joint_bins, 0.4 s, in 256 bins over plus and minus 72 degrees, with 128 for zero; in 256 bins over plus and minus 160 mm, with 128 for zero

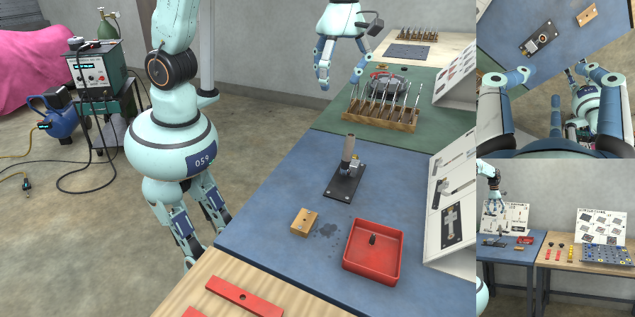R joints -7 10 89 -1 73 155, 463 50 300, 0 -1 -100, -85 -53 0, 69, tips 0 -43 146, 37 21 147, -37 21 147. Torso joints 281. Base. Camera 701 -571 518, -54 64 -55, 78 62 -4

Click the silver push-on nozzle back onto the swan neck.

128 127 129 128 128 128 126 128 128 128 128 128 128 128 128 128 128 128 128 128
